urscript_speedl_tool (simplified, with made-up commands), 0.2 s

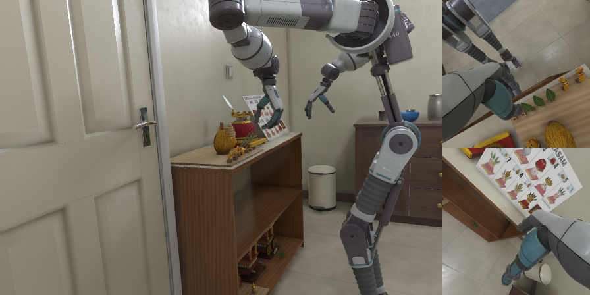R 600 168 2062, 29 95 9, -88 23 43, 119, tips 21 -14 152, 30 130 154, 6 130 154. L 173 147 1513, -51 81 27, -72 -58 38, 26, tips 21 -35 153, 34 -81 155, 9 -81 154. Base. Camera 1119, -1 16 99, 100 6 0

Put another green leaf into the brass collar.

right: speedl(in_tool([0.055, 0.038, 0.261, -0.23, -0.16, -0.46]), a=5)
right: rq_move(0)
right: set_thumb([0.000, 0.000, 0.000])
right: set_index([0.000, 0.000, 0.000])
right: set_middle([0.000, 0.000, 0.000])
left: speedl(in_tool([-0.001, -0.003, -0.005, 0.03, -0.02, 0.01]), a=5)
left: rq_move(200)
left: set_thumb([0.000, 0.000, 0.000])
left: set_index([0.000, 0.000, 0.000])
left: set_middle([0.000, 0.000, 0.000])
set_base([0.000, 0.000, 0.00])
